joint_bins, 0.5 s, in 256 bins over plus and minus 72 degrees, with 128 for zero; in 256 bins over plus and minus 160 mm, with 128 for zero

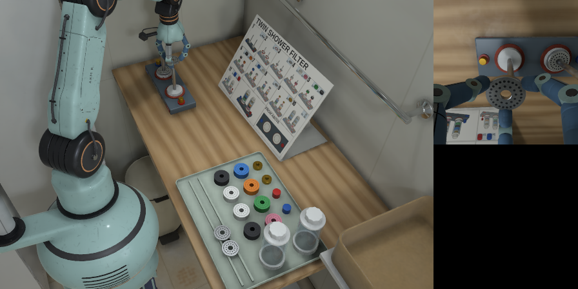R joints 43 23 93 6 59 -23, 369 -350 1031, -1 0 -100, 92 -40 -1, 42, tips 0 -29 146, 26 15 146, -25 14 146. Torso joints 278. Base. Camera -811 -107 1950, 63 -22 -75, -32 -95 1

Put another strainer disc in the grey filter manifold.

127 130 126 128 128 129 49 128 128 128 128 128 128 128 129 128 128 128 128 128
